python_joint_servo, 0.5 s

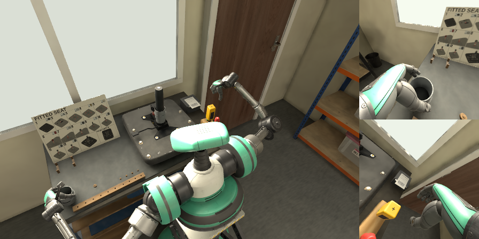R joints 71 80 -22 112 -110 95 -154, 498 -418 1051, 2 -14 -99, 99 -13 4, 55, tips 15 12 125, 21 82 126, 4 82 126, -13 83 122, -28 85 109. L joints 136 121 -118 102 87 -44 35, 454 570 842, 41 -45 -80, -74 -67 0, 85, tips 15 3 124, 24 -97 126, 6 -97 126, -10 -40 66, -22 -39 59. Torso joints 152. Base. Camera -298 363 1914, 60 -38 -71, -52 -85 2
right.servo_j([1.246, 1.400, -0.377, 1.959, -1.915, 1.665, -2.681])
right.gripper.move(0.055)
right.move_thumb(0.015, 0.012, 0.125)
right.move_index(0.021, 0.082, 0.126)
right.move_middle(0.004, 0.082, 0.126)
right.move_ring(-0.013, 0.083, 0.122)
right.move_little(-0.028, 0.085, 0.109)
left.servo_j([2.372, 2.108, -2.065, 1.788, 1.527, -0.763, 0.614])
left.gripper.move(0.085)
left.move_thumb(0.015, 0.003, 0.124)
left.move_index(0.024, -0.097, 0.126)
left.move_middle(0.006, -0.097, 0.126)
left.move_ring(-0.010, -0.040, 0.066)
left.move_little(-0.022, -0.039, 0.059)
torso.move(0.152)
base.move(0.000, 0.000, 0.000)

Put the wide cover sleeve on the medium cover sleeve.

right.gripper.move(0.056)
right.move_ring(-0.012, 0.083, 0.122)
left.servo_j([2.367, 2.107, -2.091, 1.780, 1.528, -0.733, 0.606])
left.gripper.move(0.070)
left.move_thumb(0.015, -0.005, 0.124)
left.move_index(0.024, -0.090, 0.125)
left.move_middle(0.006, -0.088, 0.126)
left.move_ring(-0.010, -0.041, 0.066)
left.move_little(-0.021, -0.039, 0.059)
